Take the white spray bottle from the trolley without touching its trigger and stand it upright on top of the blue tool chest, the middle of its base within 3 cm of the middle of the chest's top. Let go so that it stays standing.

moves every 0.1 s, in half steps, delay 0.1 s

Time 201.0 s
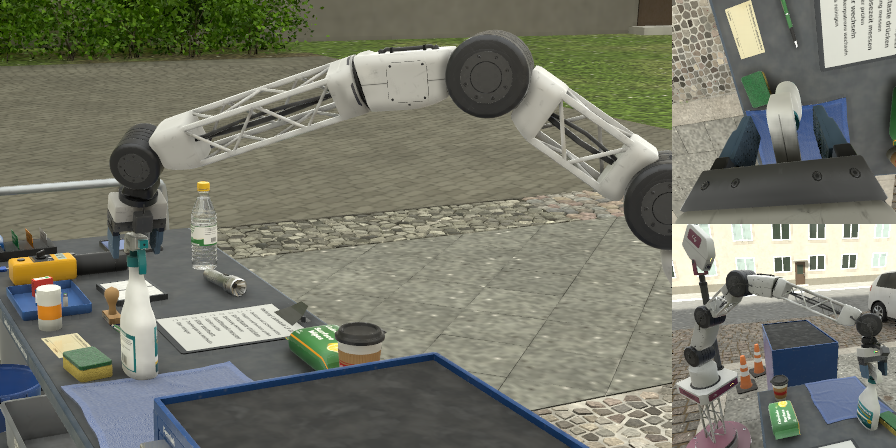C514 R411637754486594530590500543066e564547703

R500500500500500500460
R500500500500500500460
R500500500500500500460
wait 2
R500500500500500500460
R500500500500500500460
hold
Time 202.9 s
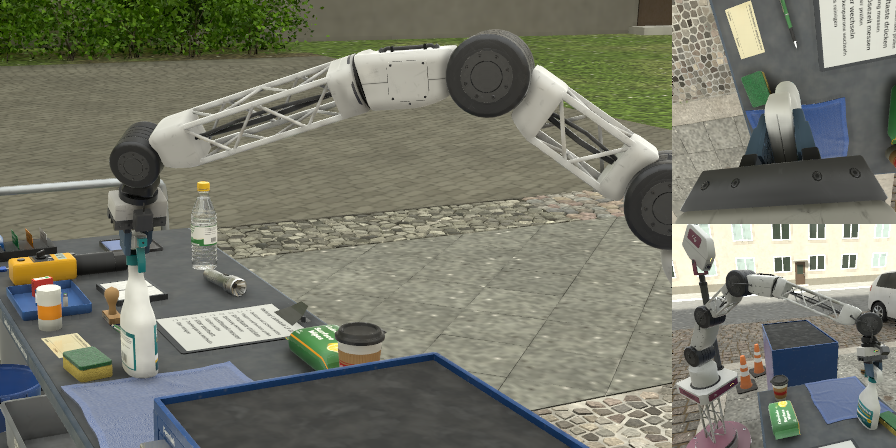C514 R411635754486594530590500543024e564547703

R501420498
R502408496
R503408495
R503422495
R501434494
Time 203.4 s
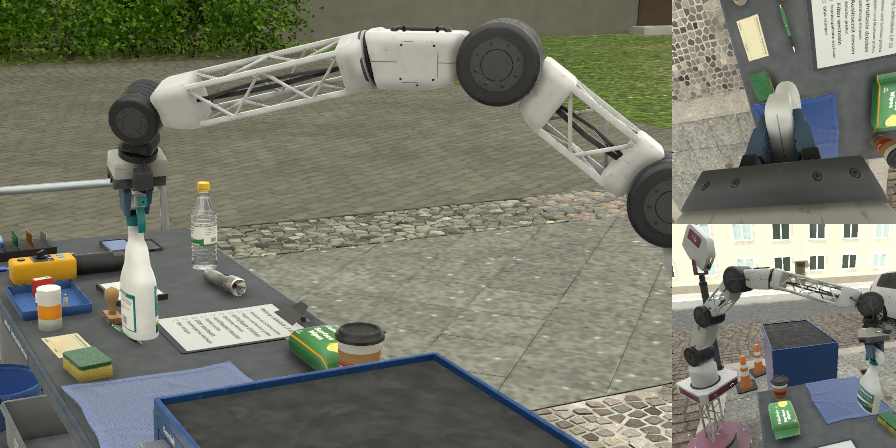C514 R411616753486595530590499543024e568543702

R503446495
R503470495
R502486496
hold
hold
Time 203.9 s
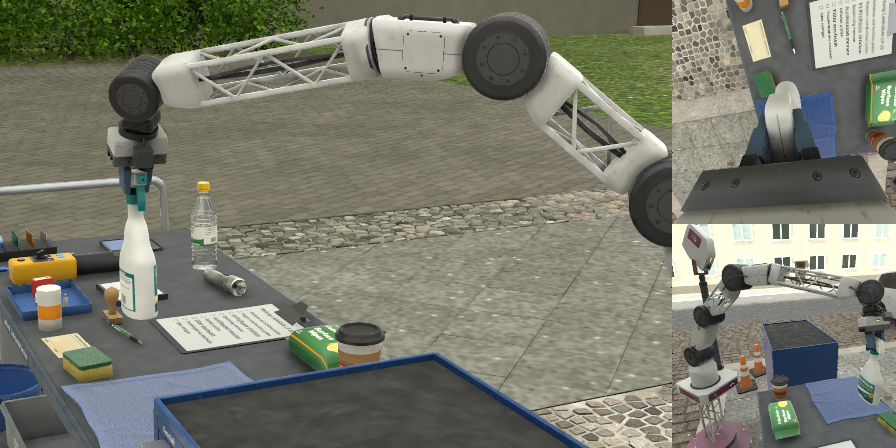C514 R412607752486594530590500543024e570540701

hold
R500494500
Re502512501
hold
Re503520499
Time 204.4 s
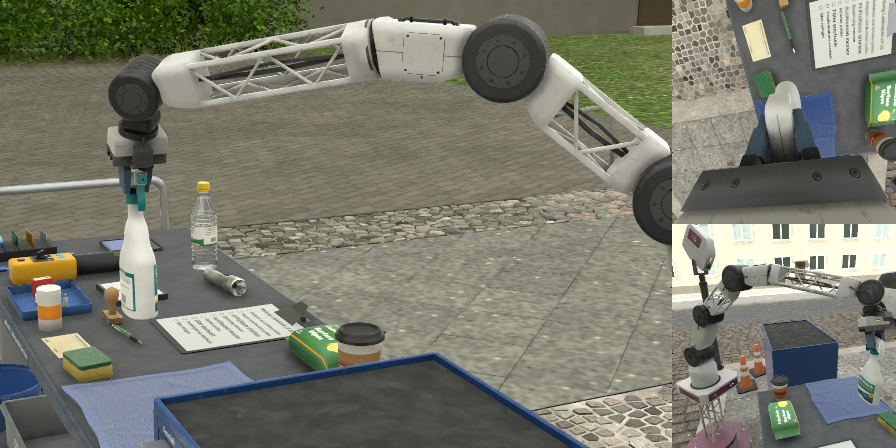C514 R412607752486594530590500543024e570541701

Re503524499
Re503524499
R503490495
R510480485500498500500
R518460471499494502500
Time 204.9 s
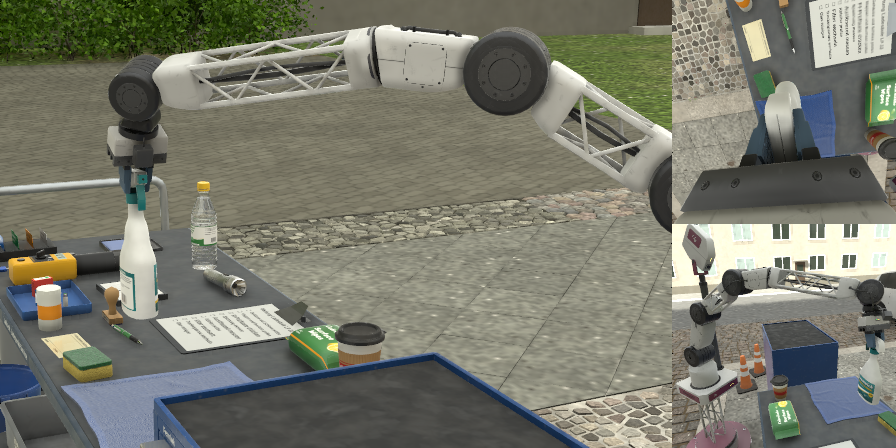C514 R412606751486594530590500543024e570546700

R529442454499490502500
R535432442500488500500
R542428432500486500500
R547430423502482501500
R550436418502480501500
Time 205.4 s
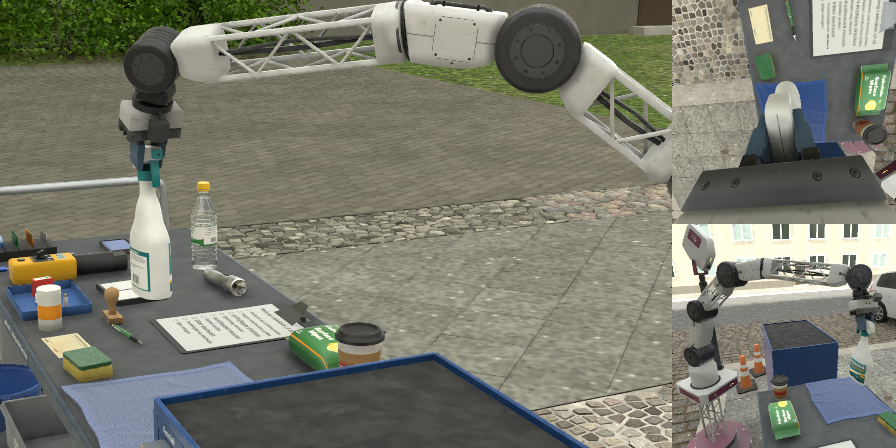C514 R421592737482595528585500553024e581536694

R552444414500480500500
R554454411499478502500
R557462408501476503500
R558474406502476501500
R558482406501476498500
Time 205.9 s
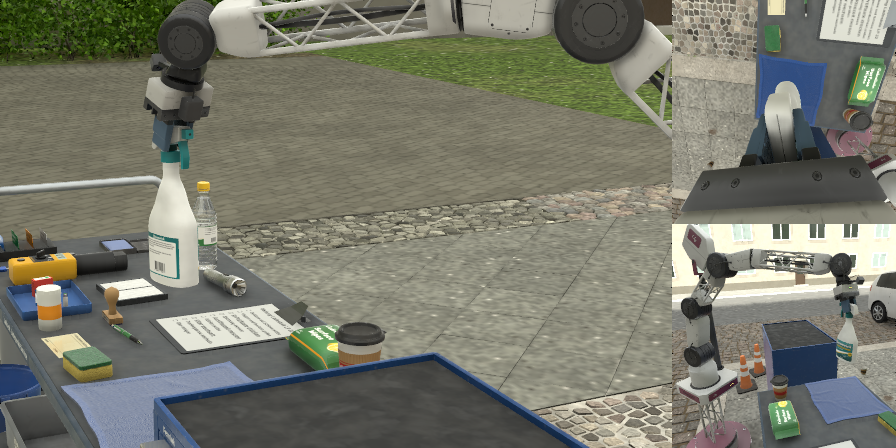C514 R435580714476594524573501569024e600524684

R559488404501474498500
R559492404500472500500
R560494403500472500500
R561496405500472500500
R560496403502472501500
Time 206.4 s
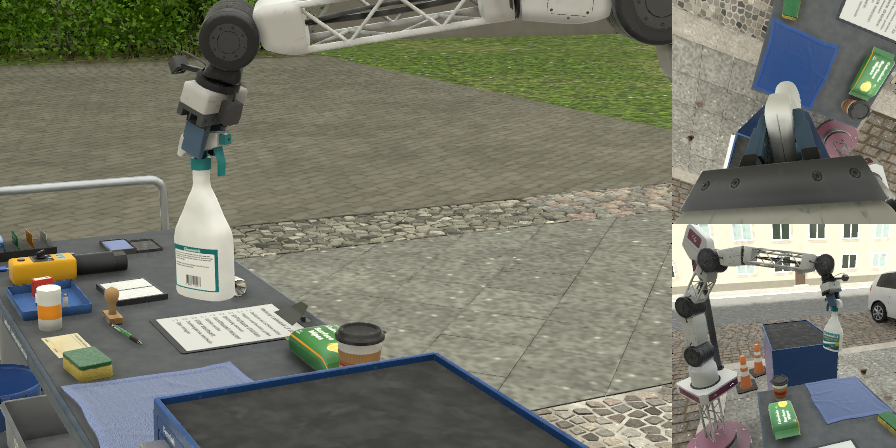C514 R450579689471594518554500584024e619516677

R560496403502472501500
R561494405500470500500
R561494405500470500500
R562494404500470500500
R562496404500472500500
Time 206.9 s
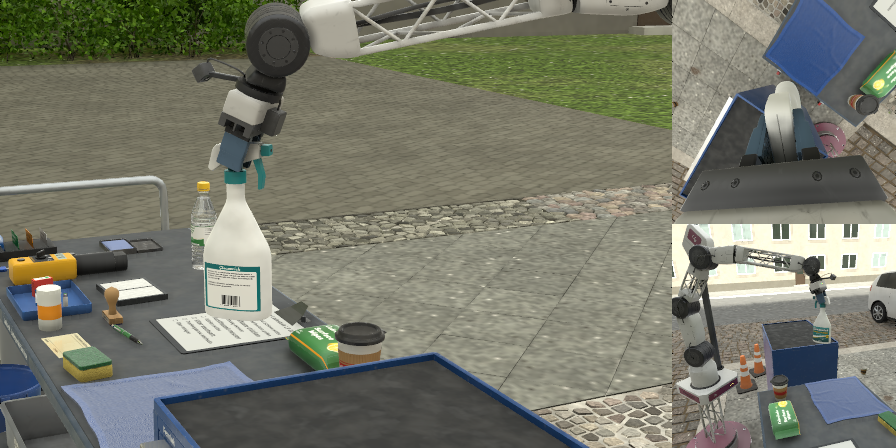C514 R466579663466594510530501596024e636511672

R561494405502472501500
R561496405502472501500
R562496404500470500500
R562496404500472500500
R561494405502472501500
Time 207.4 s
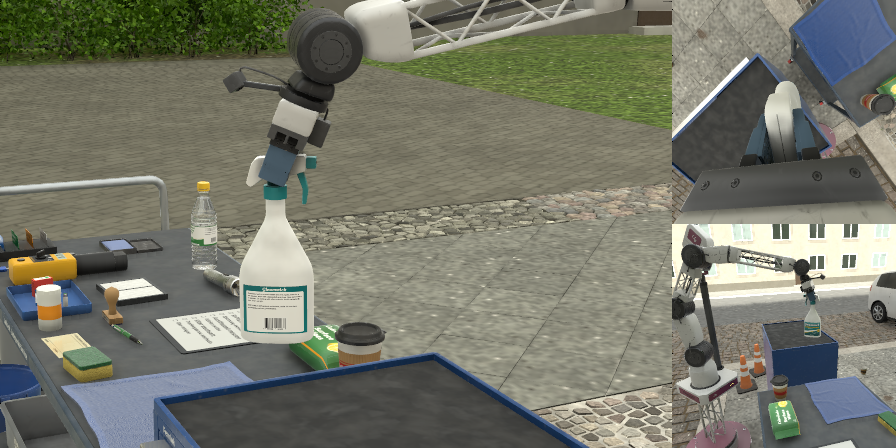C514 R482579638465594500503501600024e650509669

R561496405500472500500
R561496405500474500500
R563496406502476501500
R563494405502476501500
R562494404499476502500
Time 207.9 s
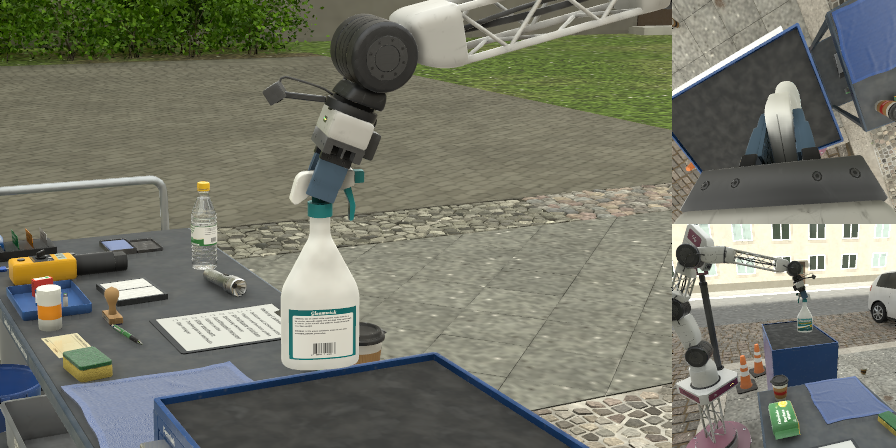C514 R499579613465593493480500598024e661507669

R561496405500478500500
R561496405500478500500
R563494405500480500500
R563496406499482502500
R560504407502484501500e508508497
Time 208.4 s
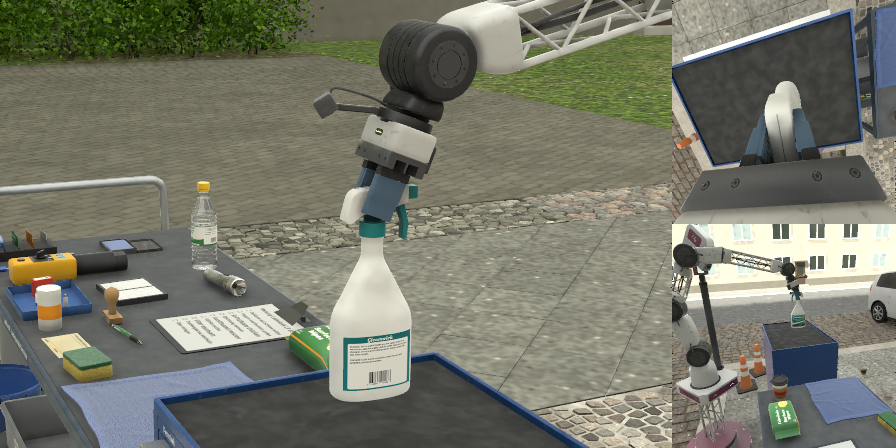C514 R515579588467593485461501592024e667507669

R553516415502486501500e503514495
R542538432500492500500e499524493
R530552452500496500500e495524493
R516556474
R508548489
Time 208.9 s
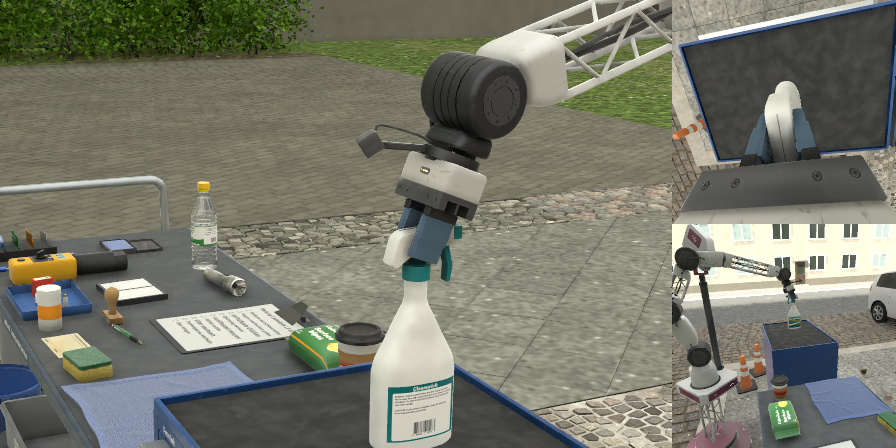C514 R527588570467593483453500588024e668511668

R504536497
R502524501
R499514502
R500510500
hold
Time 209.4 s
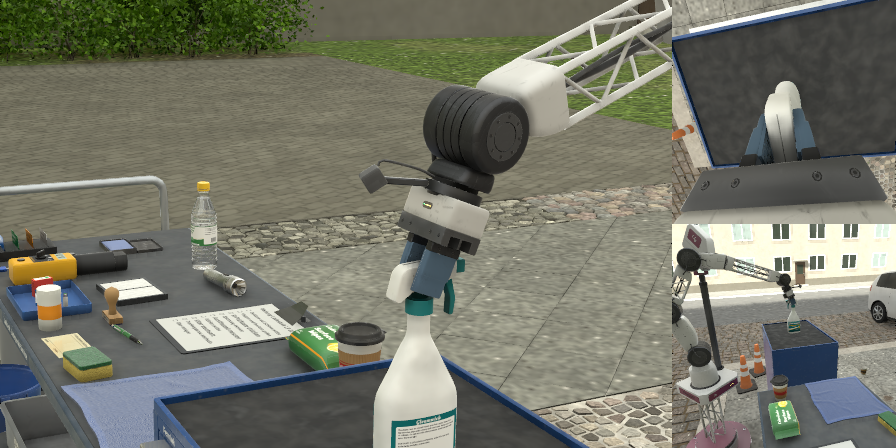C514 R527597569468593483453500588024e666512667

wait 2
R500502500500500500540
R500502500500500500540
R500502500500500500540
R500502500500500500540
R500502500500500500540
R500500500500500500540
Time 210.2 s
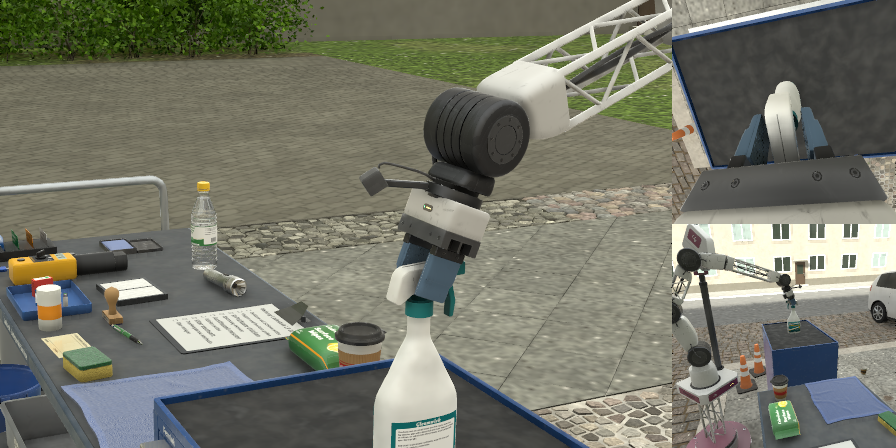C514 R527597569467593483453500588048e666512667

R500500500500500500532
hold
hold
hold
R500494500
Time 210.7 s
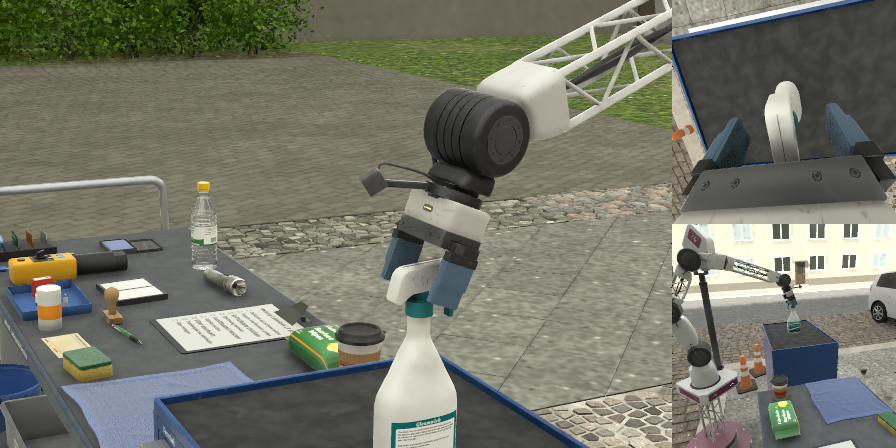C514 R527597569467593483453500588094e666512667

R499478502
R499458502
R496436503
R495418504e511506508
R493406510e512516511
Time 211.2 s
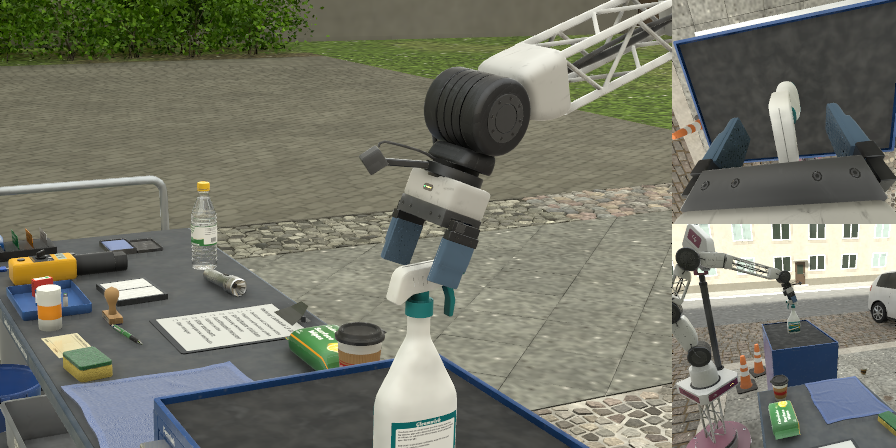C514 R527589569467593483453500588094e667511667

R490408515e510512507
R487420520
R487436520
R488454519
R488472514
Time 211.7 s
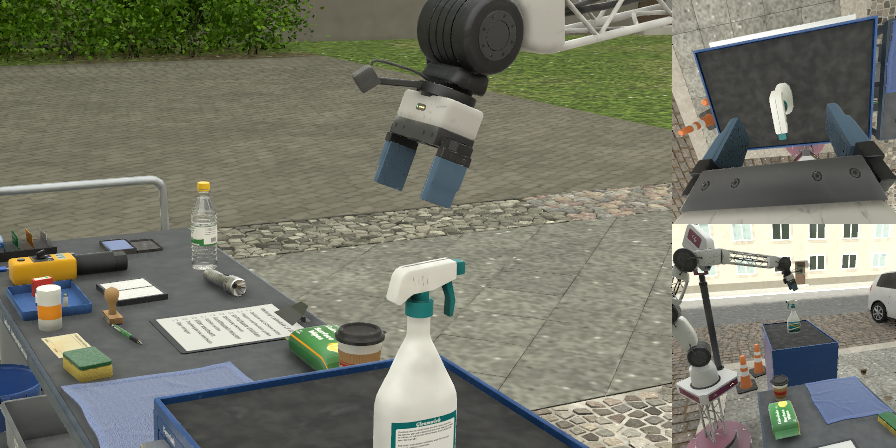C514 R524567573467593483453500588094e670512670

hold
hold
hold
hold
hold
